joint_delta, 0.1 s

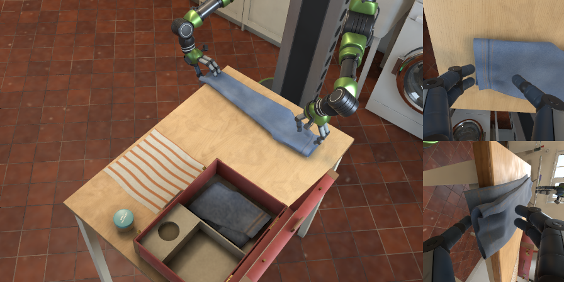R joints 17 10 62 23 -78 -109, 489 -172 -3, 6 89 -46, 3 46 89, 66, tips 0 -42 145, 12 42 147, -12 41 147. L joints 19 23 64 38 -103 71, 574 320 65, 0 -1 -100, -6 -100 1, 59, tips 0 39 145, 12 -37 146, -12 -38 146. Torso joints 728. Base. Camera 1653 581 1323, -52 -33 -79, -58 81 5

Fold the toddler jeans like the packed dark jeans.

R501500503501498500493t500504500i500497500m500497500 L500500500500500500501t500500500i500500500m500500500 B500500500
